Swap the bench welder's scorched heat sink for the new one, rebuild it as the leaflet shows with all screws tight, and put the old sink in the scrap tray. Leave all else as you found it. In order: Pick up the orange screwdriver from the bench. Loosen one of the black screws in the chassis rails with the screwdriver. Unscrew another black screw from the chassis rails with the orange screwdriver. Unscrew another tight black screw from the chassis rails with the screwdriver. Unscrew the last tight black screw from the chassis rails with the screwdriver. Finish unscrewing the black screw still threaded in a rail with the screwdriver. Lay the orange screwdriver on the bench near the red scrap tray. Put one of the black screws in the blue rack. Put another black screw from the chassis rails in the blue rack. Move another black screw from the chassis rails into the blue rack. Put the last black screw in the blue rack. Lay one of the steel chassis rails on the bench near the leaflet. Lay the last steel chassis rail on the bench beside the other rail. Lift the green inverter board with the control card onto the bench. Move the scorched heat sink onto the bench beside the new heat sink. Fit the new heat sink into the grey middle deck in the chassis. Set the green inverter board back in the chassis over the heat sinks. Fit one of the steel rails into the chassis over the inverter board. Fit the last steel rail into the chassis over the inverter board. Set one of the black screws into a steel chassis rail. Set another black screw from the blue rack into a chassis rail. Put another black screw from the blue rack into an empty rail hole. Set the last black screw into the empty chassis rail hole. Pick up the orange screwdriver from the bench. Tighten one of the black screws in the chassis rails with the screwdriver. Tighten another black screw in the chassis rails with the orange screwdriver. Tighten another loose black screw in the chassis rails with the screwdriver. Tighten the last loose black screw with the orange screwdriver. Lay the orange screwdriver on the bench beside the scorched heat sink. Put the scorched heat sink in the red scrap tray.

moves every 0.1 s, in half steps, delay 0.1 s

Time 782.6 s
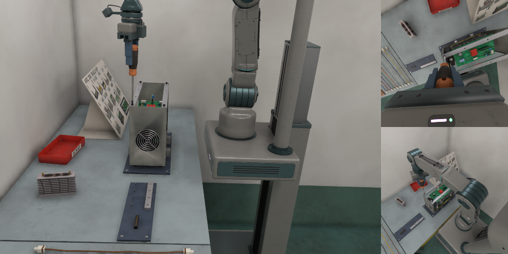C522 R455561536498600500532500595031e543499541

hold
hold
R499504502502520501500
R499504502502540501500
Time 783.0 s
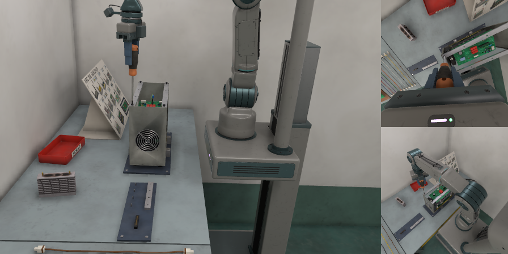C522 R455561536498600500539501592031e543500539

R500504500503548500500
R499504502503546500500
R499504502502528501500
hold
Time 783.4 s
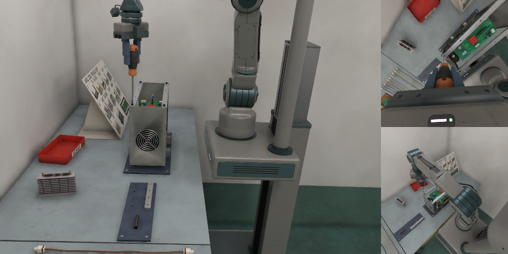C522 R455561536498600501565500576031e543502533

hold
hold
R499504502500520500500
R500504503500540500500
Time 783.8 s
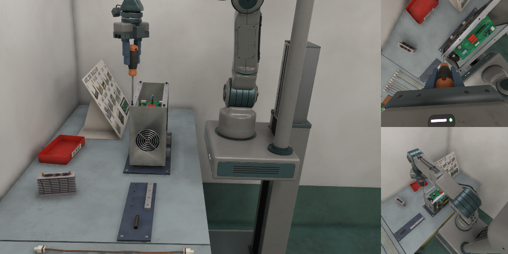C522 R455561536498600501570501572031e543502532

R500504503503548500500
R500504503503544500500
R500504503503528500500
hold
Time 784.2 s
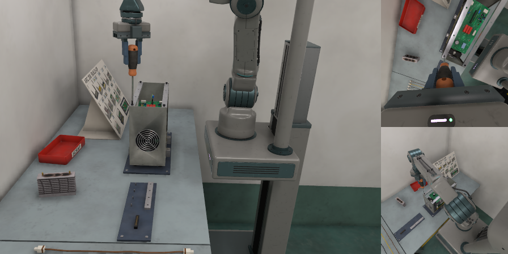C522 R455561536499600501588500548031e542505526

hold
R499504502503520500500
R499502502503540500500
R499502502503548500500
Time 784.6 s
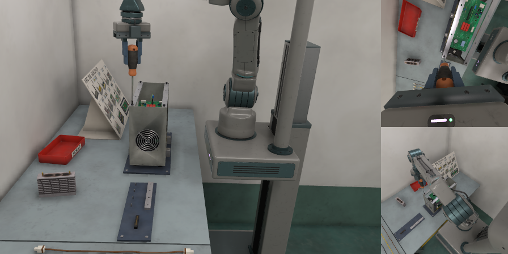C522 R455561536500600501596500530031e541507523

R502504501502544501500
R502504501502528501500
hold
hold
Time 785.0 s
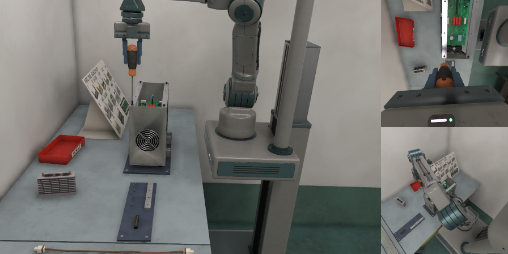C522 R455561536499600502599500513031e541509518

hold
R500504503503520500500
R500504503503540500500
R500504503503548500500
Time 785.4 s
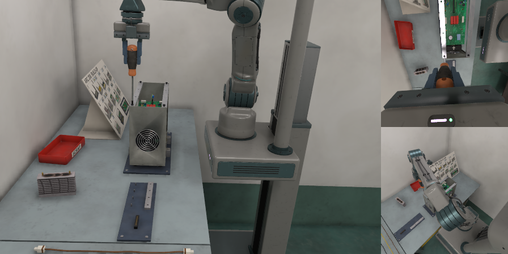C522 R455561536500600501600500493031e540511516

R500504503503544500500
R500504503503528500500
hold
hold
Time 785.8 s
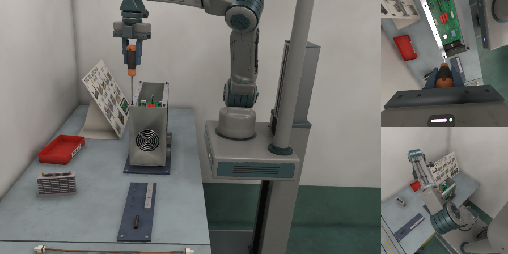C522 R455561536500600501597500476031e539513512

R500504503501520498500
R500502503501540498500
R500504500503548500500
R501504498503544500500
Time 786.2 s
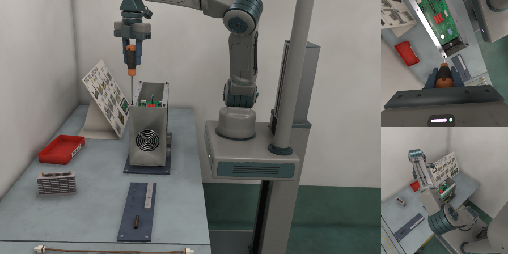C522 R455561536501600501589500454031e537516508

R500504500503528500500
hold
hold
R500498503
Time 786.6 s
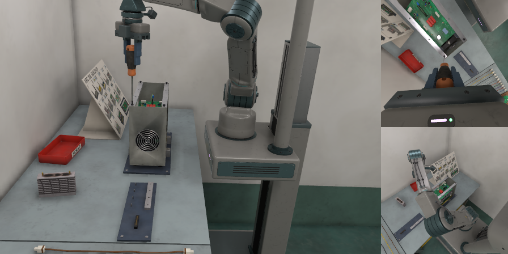C522 R455561536501600501582500443031e537518506

R502494501
R502488501
R500486503501494498500
R499492502500462500500
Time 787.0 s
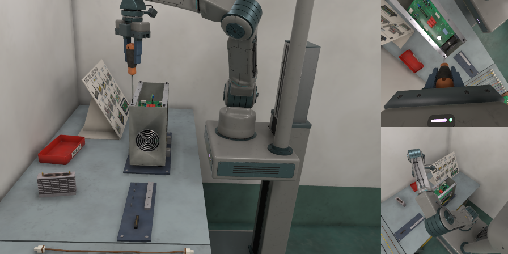C522 R455559536501600502585500447031e537518507

R497498500500426500500
R499500502500410500500
R499498502500410500500
R499498502500410500500
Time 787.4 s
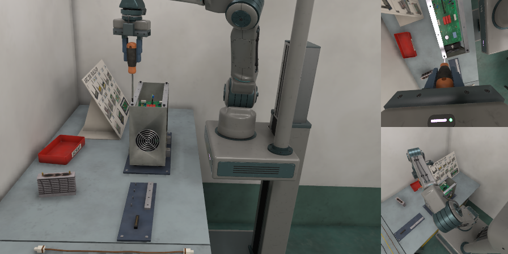C522 R455559536500600503600500502031e541509518

R500498500500408500500e510466557
R498500499498408499500
R498500499498410499500
R497498500500410500500
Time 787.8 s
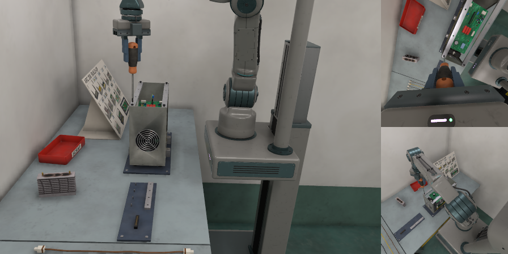C522 R455559536499600502575500566031e542502531

R500498500500410500500
R500498497500410500500
R500498500499410502500
R500500500499410502500
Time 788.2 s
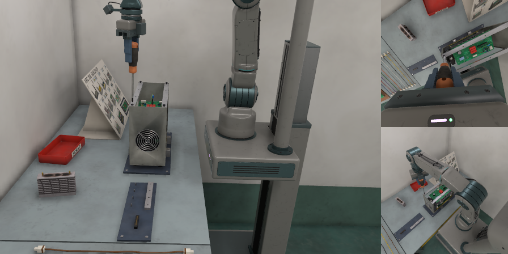C522 R455559536498600500517500599031e542498545

R501500498500408500500
R498500499500408500500
R498500499500410500500
R501500498500410500500
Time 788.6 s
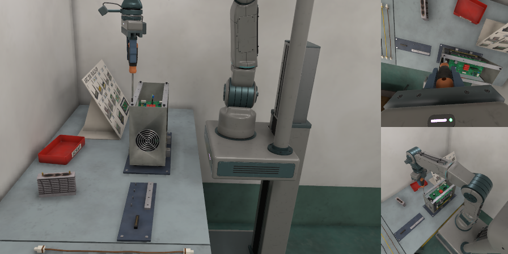C522 R455559536498600499450500587031e541497551

R502500497500410500500
R501500498500410500500e495498516
R500498500500408500500
R499498502500408500500
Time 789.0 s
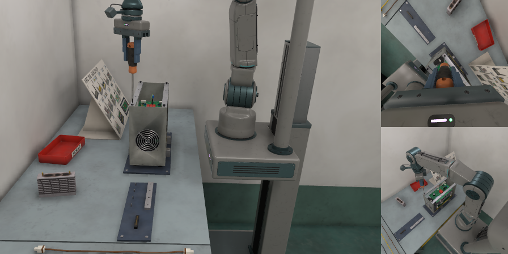C522 R455559536499600497406500535031e541496554

R500498500502410501500
R501500498502410501500
R503500500500408500500
R502500501500408500500
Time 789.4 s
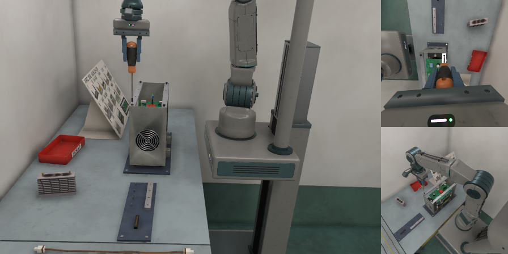C522 R455559536501600498409500459031e541496555

R502498501500408500500e498500513
R502498501500410500500
R500500503500416500500
R502500501500446500500
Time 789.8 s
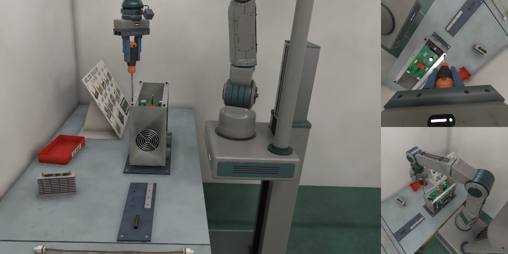C522 R455559536502600499446500416031e541496557

hold
hold
R500500500500500500500
hold
hold
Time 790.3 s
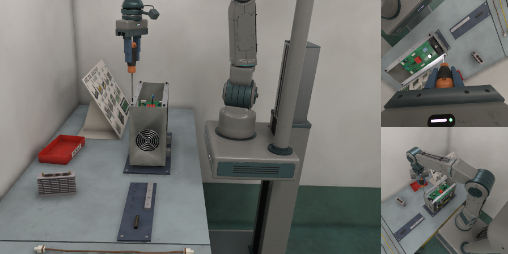C522 R455559536502600499454500411031e541496557

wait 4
R498502499
R497508498
R496510499
R497508500
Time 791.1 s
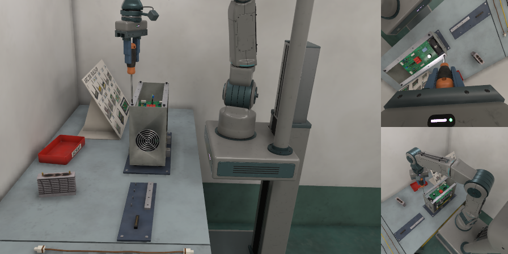C522 R454560536502600499454500411031e540496556

R500506500
R501506498500502500500
R500506500500514500500
R500502500500530500500
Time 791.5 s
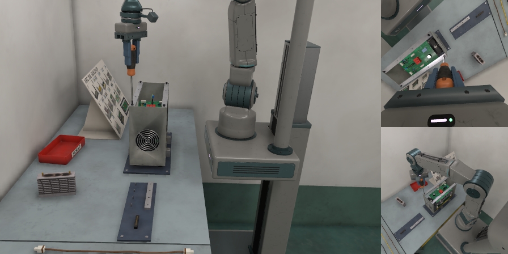C522 R455561536502600499447500415031e540496555

R500504500500536500500
R500504500500534500500
R500504500500522500500
hold
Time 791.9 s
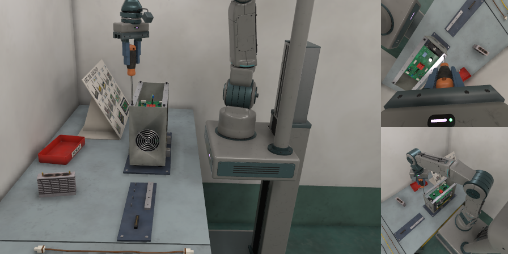C522 R455561536502600498432500427031e540496555

hold
R500502500500540500500e500498507
R500502500500572500500
R500502500500552500500
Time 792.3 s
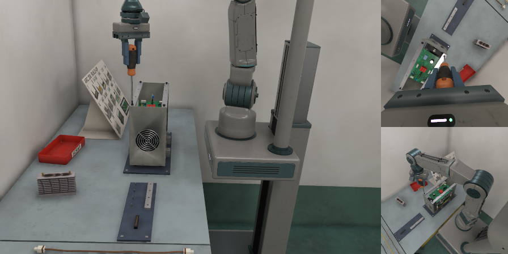C522 R455561536501600498412500452031e540496556

R500502500500518500500
hold
R500502500
R500502500500506500500
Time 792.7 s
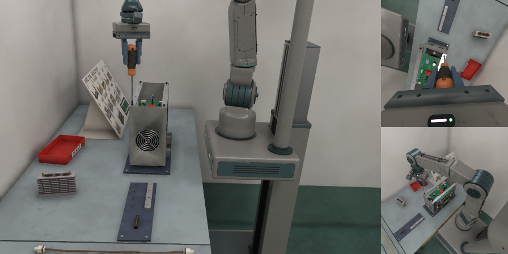C522 R455561536501600498410500456031e540496556

R500502500500538500500
R500502500500566500500
R500502500500550500500
R500502500500520500500
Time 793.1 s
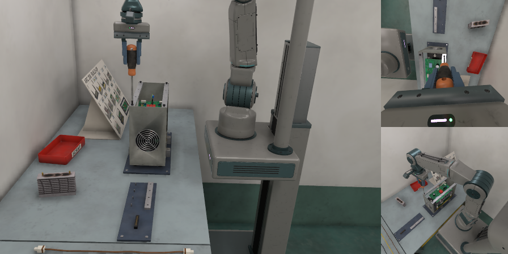C522 R455561536500600498401500487031e541496555

hold
hold
R499504502500538500500
R499504502500570500500e500502497
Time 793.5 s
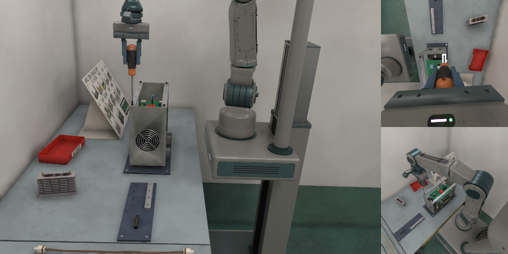C522 R455561536500600497400500501031e541496554

R499504502500552500500
hold
hold
hold
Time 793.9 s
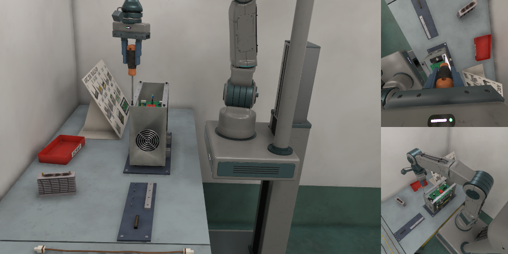C522 R455561536499600497403500523031e541497554

R500504500500538500500
R498504499500572500500
R498504499501554498500
hold
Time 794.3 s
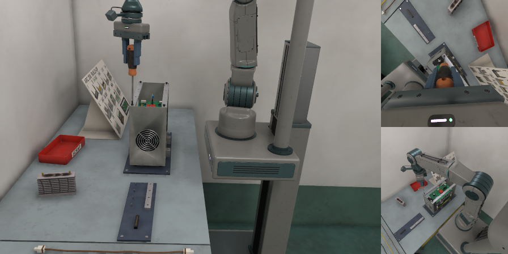C522 R455561536499600498416500554031e541497552

R500504500500502500500
hold
hold
R500504500500538500500e500498503
